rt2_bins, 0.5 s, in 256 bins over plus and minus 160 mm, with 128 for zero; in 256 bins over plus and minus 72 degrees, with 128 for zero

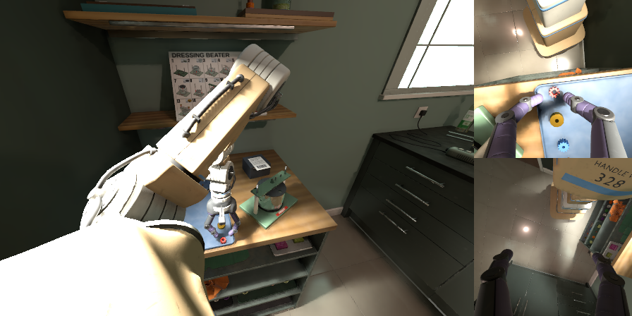R 255 -203 426, 0 0 -100, 0 100 0, 126, tips 0 -74 146, 0 74 147. L 201 422 50, -5 -13 -99, -93 36 1, 32, tips 0 24 146, 0 -24 146. Base. Head 61 31. Camera 62 79 568, 42 75 -52, 87 -49 0

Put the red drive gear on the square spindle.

0 128 128 128 128 128 128 0 128 128 128 128 128 128 125 129 104 127 128 128 190 128 128 128 128 128 128 128 128 128 128 128
